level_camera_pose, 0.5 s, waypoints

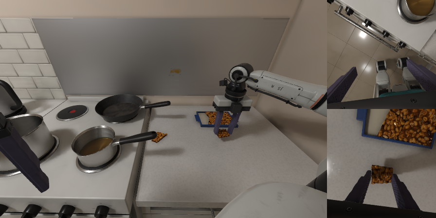R 266 389 443, 0 100 -1, 100 0 1, 52. L -257 217 76, 0 100 0, 78 0 63, 128. Base. Head -39 32. Camera 445, 0 53 85, 100 0 0
R567597361500600499600500501052 L436554269500600500578500563128 B500500500 E500500

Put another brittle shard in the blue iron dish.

R563597381500600500578500562049
